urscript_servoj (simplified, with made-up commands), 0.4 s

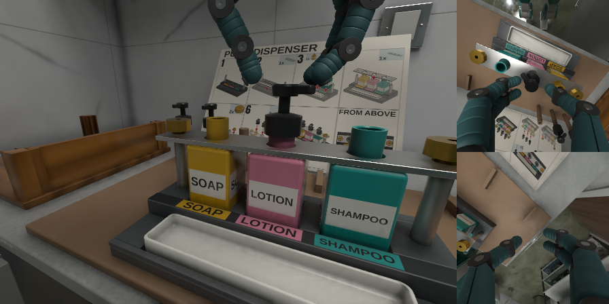R joints 111 81 -83 102 110 -92 111, 456 -287 186, 1 0 -100, 41 -91 0, 33, tips 0 -26 145, 12 24 146, -12 24 147. L joints 155 29 -126 96 -27 58 146, 391 -29 183, 0 0 -100, 2 100 0, 37, tips 0 28 145, 12 -26 146, -12 -26 147. Torso joints 471. Base. Head 4 17. Camera 201 6 166, 95 6 -30, 6 -100 0
right: servoj([1.9287, 1.4058, -1.4462, 1.7798, 1.9130, -1.6067, 1.9373])
right: rq_move(188)
right: set_thumb([0.000, -0.026, 0.145])
right: set_index([0.012, 0.024, 0.146])
right: set_middle([-0.012, 0.024, 0.147])
left: servoj([2.7133, 0.5046, -2.2032, 1.6782, -0.4682, 1.0189, 2.5483])
left: rq_move(180)
left: set_thumb([0.000, 0.028, 0.145])
left: set_index([0.012, -0.026, 0.146])
left: set_middle([-0.012, -0.026, 0.147])
set_torso([0.471])
set_base([0.000, 0.000, 0.0000])
set_head([0.0650, 0.3052])

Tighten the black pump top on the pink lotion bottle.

right: servoj([1.9284, 1.4066, -1.4463, 1.7810, 1.9129, -1.6063, 1.9377])
right: set_index([0.012, 0.025, 0.146])
left: servoj([2.6982, 0.4431, -2.2649, 1.7191, -0.4395, 0.9008, 2.7113])
left: set_thumb([0.000, 0.027, 0.145])
set_base([0.000, 0.000, 0.0001])
